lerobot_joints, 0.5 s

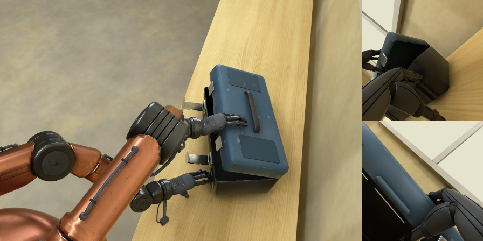R joints 14 65 1 87 49 -81 -30, 599 -409 774, 32 -61 -72, 32 -65 69, 81, tips 13 -12 103, 18 87 105, 3 90 105, -11 90 102. L joints -32 106 9 65 -9 -48 -23, 443 -353 616, 37 -45 -81, -53 62 -58, 81, tips 13 10 103, 17 -90 104, 3 -90 105, -11 -90 102. Torso joints 21. Camera 19 -415 1587, 56 16 -81, 28 -96 0
{"right_j1.pos": 14.4, "right_j2.pos": 64.9, "right_j3.pos": 1.0, "right_j4.pos": 87.3, "right_j5.pos": 49.0, "right_j6.pos": -80.8, "right_j7.pos": -29.9, "right_grip.pos": 100, "right_thumb_x.pos": 12.9, "right_thumb_y.pos": -12.2, "right_thumb_z.pos": 102.7, "right_index_x.pos": 17.6, "right_index_y.pos": 86.9, "right_index_z.pos": 105.0, "right_middle_x.pos": 3.3, "right_middle_y.pos": 89.6, "right_middle_z.pos": 105.3, "right_ring_x.pos": -10.5, "right_ring_y.pos": 89.9, "right_ring_z.pos": 102.2, "left_j1.pos": -32.4, "left_j2.pos": 106.3, "left_j3.pos": 9.0, "left_j4.pos": 64.9, "left_j5.pos": -9.3, "left_j6.pos": -47.8, "left_j7.pos": -23.0, "left_grip.pos": 100, "left_thumb_x.pos": 12.6, "left_thumb_y.pos": 10.4, "left_thumb_z.pos": 103.3, "left_index_x.pos": 17.4, "left_index_y.pos": -89.8, "left_index_z.pos": 103.9, "left_middle_x.pos": 3.3, "left_middle_y.pos": -89.5, "left_middle_z.pos": 105.2, "left_ring_x.pos": -10.5, "left_ring_y.pos": -90.1, "left_ring_z.pos": 102.1, "t1.pos": 21.3}

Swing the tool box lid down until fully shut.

{"right_j1.pos": 13.3, "right_j2.pos": 72.9, "right_j3.pos": -0.9, "right_j4.pos": 83.5, "right_j5.pos": 47.7, "right_j6.pos": -86.9, "right_j7.pos": -25.8, "right_grip.pos": 100, "right_thumb_x.pos": 12.8, "right_thumb_y.pos": -9.2, "right_thumb_z.pos": 103.7, "right_index_x.pos": 17.7, "right_index_y.pos": 88.7, "right_index_z.pos": 104.3, "right_middle_x.pos": 3.3, "right_middle_y.pos": 89.6, "right_middle_z.pos": 105.3, "right_ring_x.pos": -10.6, "right_ring_y.pos": 89.9, "right_ring_z.pos": 102.2, "left_j1.pos": -32.5, "left_j2.pos": 106.3, "left_j3.pos": 9.0, "left_j4.pos": 64.8, "left_j5.pos": -9.3, "left_j6.pos": -47.7, "left_j7.pos": -23.0, "left_grip.pos": 100, "left_thumb_x.pos": 12.6, "left_thumb_y.pos": 10.3, "left_thumb_z.pos": 103.3, "left_index_x.pos": 18.4, "left_index_y.pos": -89.8, "left_index_z.pos": 103.9, "left_middle_x.pos": 3.3, "left_middle_y.pos": -89.5, "left_middle_z.pos": 105.3, "left_ring_x.pos": -10.6, "left_ring_y.pos": -90.1, "left_ring_z.pos": 102.1, "t1.pos": 21.3}
